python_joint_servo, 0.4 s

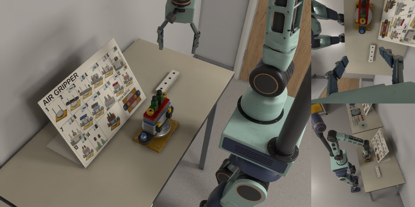R joints 3 2 -10 121 1 57 -123, 380 -78 306, 0 1 -100, 94 34 0, 107. Torso joints 436. Base. Camera -42 844 1054, 34 -61 -72, -87 -50 1
arm.servo_j([0.053, 0.037, -0.176, 2.114, 0.017, 0.992, -2.152])
arm.gripper.move(0.107)
torso.move(0.436)
base.move(0.000, 0.000, 0.000)

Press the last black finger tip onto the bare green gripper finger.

arm.servo_j([0.051, 0.041, -0.175, 2.113, 0.003, 0.989, -2.142])
arm.gripper.move(0.138)
